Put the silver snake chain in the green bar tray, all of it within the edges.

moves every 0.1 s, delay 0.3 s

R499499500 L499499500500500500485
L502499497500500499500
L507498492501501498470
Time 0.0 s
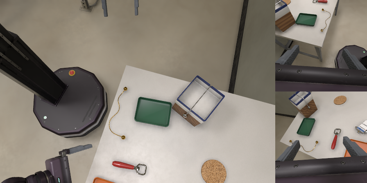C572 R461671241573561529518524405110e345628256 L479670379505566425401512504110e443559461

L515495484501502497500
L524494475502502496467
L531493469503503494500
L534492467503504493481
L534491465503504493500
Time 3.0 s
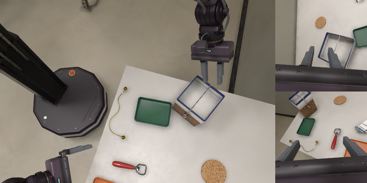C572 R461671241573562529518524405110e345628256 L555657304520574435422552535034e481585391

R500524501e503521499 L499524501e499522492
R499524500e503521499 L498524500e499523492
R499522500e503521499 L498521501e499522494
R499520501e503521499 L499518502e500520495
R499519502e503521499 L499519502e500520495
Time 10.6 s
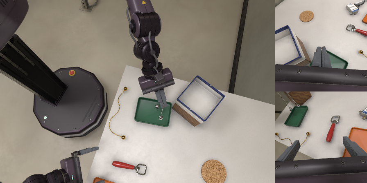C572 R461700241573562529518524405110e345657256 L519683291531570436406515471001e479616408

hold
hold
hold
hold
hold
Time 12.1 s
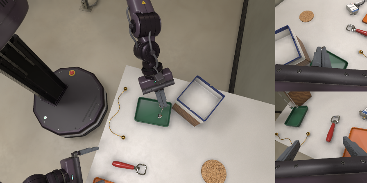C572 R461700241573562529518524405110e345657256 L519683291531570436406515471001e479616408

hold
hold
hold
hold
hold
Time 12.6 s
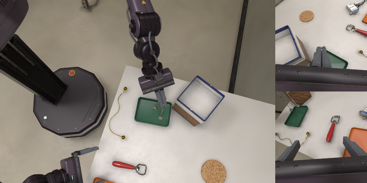C572 R461700241573562529518524405110e345657256 L519683291531570436406515471001e479616408

hold
hold
hold
hold
hold
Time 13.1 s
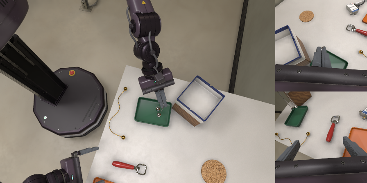C572 R461700241573562529518524405110e345657256 L519683291531570436406515471001e479616408

hold
hold
hold
hold
hold
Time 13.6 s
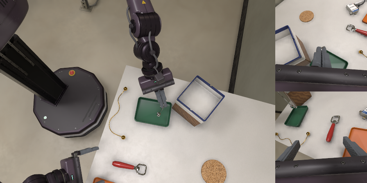C572 R461700241573562529518524405110e345657256 L519683291531570436406515471001e479616408

hold
hold
L499508502
L498518502
L496527502
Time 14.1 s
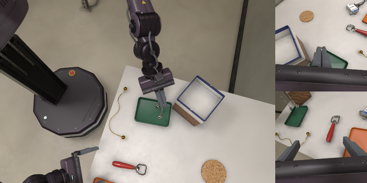C572 R461700241573562529518524405110e345657256 L519683291531570436406515471001e479616408

L496533502
L492537502
L489536503
L486534505
L485530506
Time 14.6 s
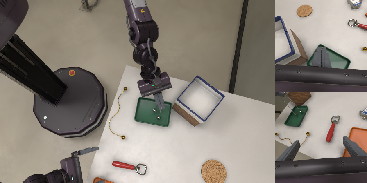C572 R461700241573562529518524405110e345657256 L518695292531570436405515471001e477621406

L483526506
L482521506
L484516505
L488511504
L493505502
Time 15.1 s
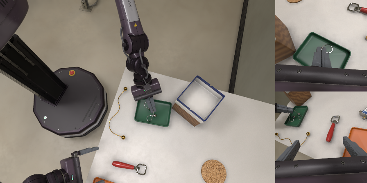C572 R461700241573562529518524405110e345657256 L510713294531570436405515471001e474629405

hold
hold
hold
hold
hold
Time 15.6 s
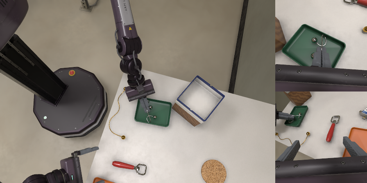C572 R461700241573562529518524405110e345657256 L505719295531570436406515471001e472632405

hold
hold
hold
hold
L499499501500500500521
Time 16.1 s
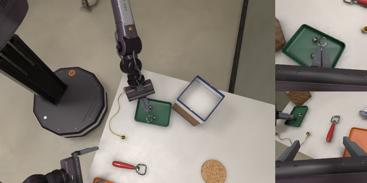C572 R461700241573561529518524405110e345657256 L505719295531570436406515471001e472632405

hold
hold
hold
hold
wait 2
L498495505
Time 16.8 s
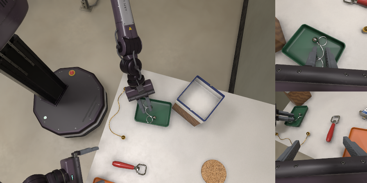C572 R461700241573562529518524405110e345657256 L505719295531570436405515471022e472632405

L496488509
L493476516
L490464521
L490456522
L490454520
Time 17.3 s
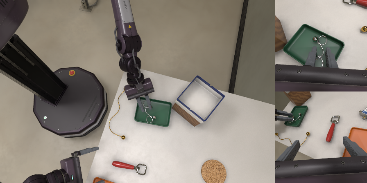C572 R461700241573561529518524405110e345657256 L504717297531570436405515471022e472630408

L492462515
L496473509
R500500500 L498486504
hold
hold
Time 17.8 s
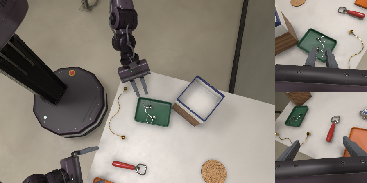C572 R461700241573561529518524405110e345657256 L499695307531570436406515471022e472620424

L499499501
hold
hold
hold
hold
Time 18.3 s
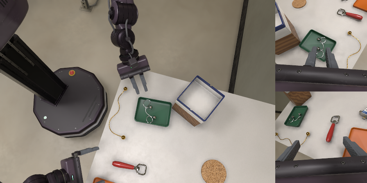C572 R461700241573562529518524405110e345657256 L499691308531570436406515471022e472618426

hold
hold
hold
hold
hold
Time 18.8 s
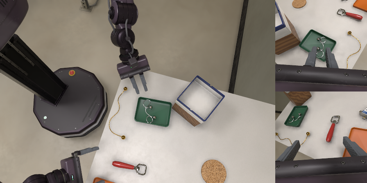C572 R461700241573562529518524405110e345657256 L499691308531570436405515471022e472618426

done
